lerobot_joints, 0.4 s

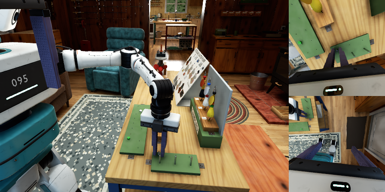R joints 154 32 -115 90 142 -104 53, 359 -169 1199, 0 0 -100, 0 -100 0, 128. L joints 89 35 -96 89 89 -84 143, 507 173 832, 0 0 -100, 100 -2 0, 18. Torso joints 302. Base. Camera 606 -350 1318, -26 86 -43, 96 29 0
{"right_j1.pos": 154.4, "right_j2.pos": 32.1, "right_j3.pos": -114.9, "right_j4.pos": 90.3, "right_j5.pos": 142.2, "right_j6.pos": -104.3, "right_j7.pos": 52.8, "right_grip.pos": 100, "left_j1.pos": 89.4, "left_j2.pos": 34.9, "left_j3.pos": -95.5, "left_j4.pos": 89.0, "left_j5.pos": 89.4, "left_j6.pos": -84.2, "left_j7.pos": 143.1, "left_grip.pos": 14, "t1.pos": 301.7, "forward.pos": 0.0, "left.pos": 0.0, "turn_left.pos": 0.0}

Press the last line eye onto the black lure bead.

{"right_j1.pos": 154.4, "right_j2.pos": 32.1, "right_j3.pos": -114.9, "right_j4.pos": 90.3, "right_j5.pos": 142.2, "right_j6.pos": -104.3, "right_j7.pos": 52.8, "right_grip.pos": 100, "left_j1.pos": 89.4, "left_j2.pos": 34.9, "left_j3.pos": -95.5, "left_j4.pos": 89.0, "left_j5.pos": 89.4, "left_j6.pos": -84.1, "left_j7.pos": 143.1, "left_grip.pos": 0, "t1.pos": 301.7, "forward.pos": 0.0, "left.pos": 0.0, "turn_left.pos": 0.0}
